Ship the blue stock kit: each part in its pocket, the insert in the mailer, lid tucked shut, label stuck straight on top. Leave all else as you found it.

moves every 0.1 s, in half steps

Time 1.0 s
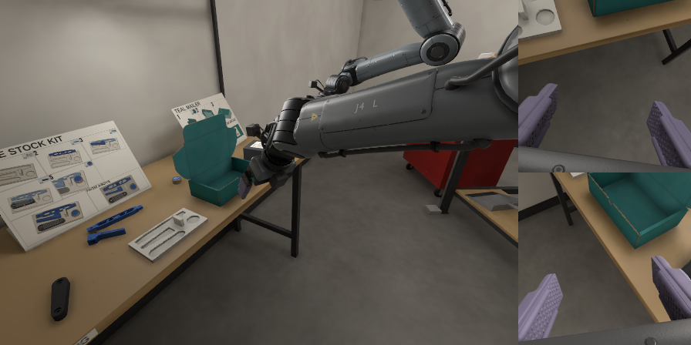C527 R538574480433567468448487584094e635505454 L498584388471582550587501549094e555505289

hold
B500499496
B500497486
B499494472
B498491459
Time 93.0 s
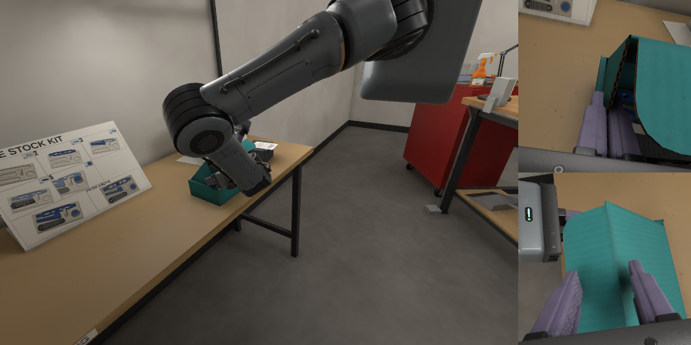C527 R468584455462582456418492556050e552494522 L452605440426546550556500583006e475527349

R507492498503500505500
Re499488502
hold
hold
L500500500500500500510
L500500500500500500505
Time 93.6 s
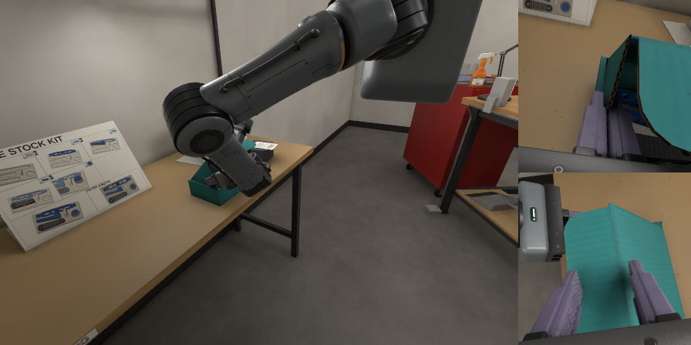C527 R469583455461581457418489556050e552492522 L452605440426546550556500583006e475526349

hold
hold
L505498497
L516490488e507508485
L532482477e516516469
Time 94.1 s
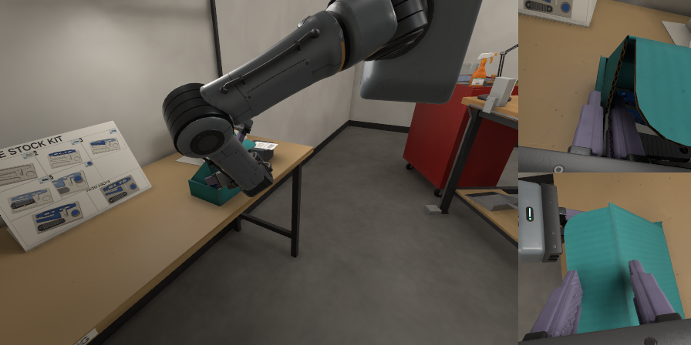C527 R469583455461581457418490556050e552492522 L453604439426546550556500583011e475527348

L549472465e521520458
L543466455499500497500e524510443
L503466444494500492500e517466413
L463470443490502486539
L445476456489502482500
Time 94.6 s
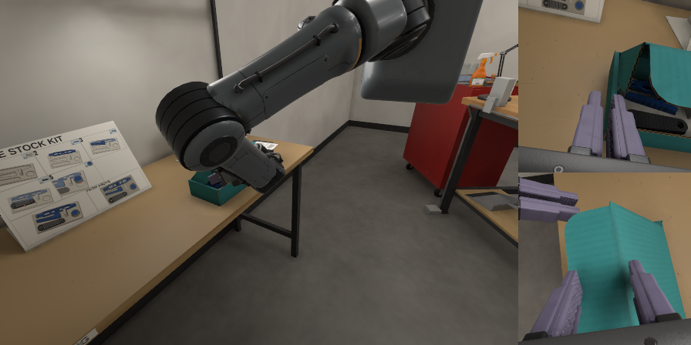C527 R469583455461581457418490556050e553492522 L457595426430552548557500582011e480521329

L444486470489500482500
L446492479487500481500
L444498497486500479500
L443502514484500476500e475474534
L441504528482500476500e461476557
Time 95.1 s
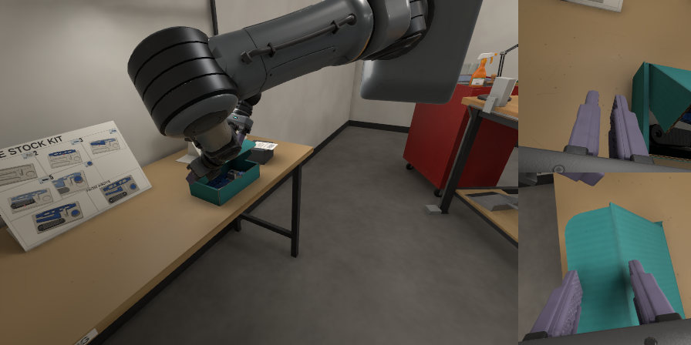C527 R469583455461581457418490556050e552492522 L442594424441570541557500582022e479509324

L432508537481500473500
L426512548478500470500
L428512555477500468500
L439512563477500468538
L466522575478500470500
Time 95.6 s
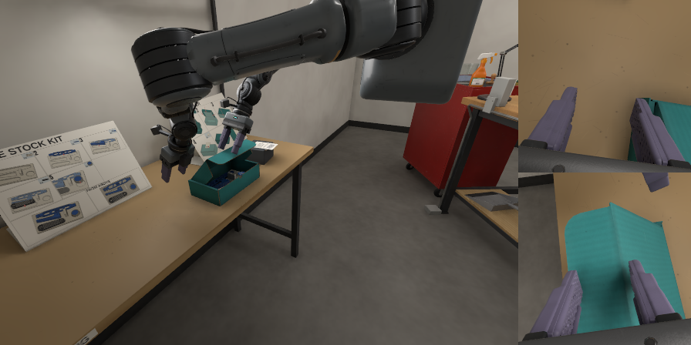C527 R469583455461581457418490556050e552492522 L423597437464590525557500582064e468507353

L494530588479498473500
R500502500 L517536593480498475500
L530538591484500478500
L535544578486500483500
L531546562491500489500e556522628
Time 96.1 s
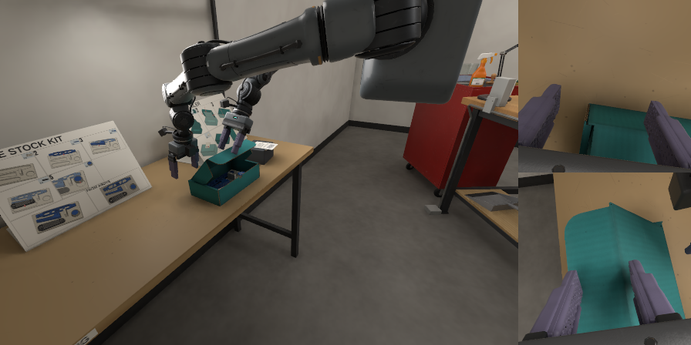C527 R469583455461581457418490556050e552492522 L427606462486598510556500583088e474512397

L522542532495500494500e540514575
L509530505
L500516494
L499506497
hold
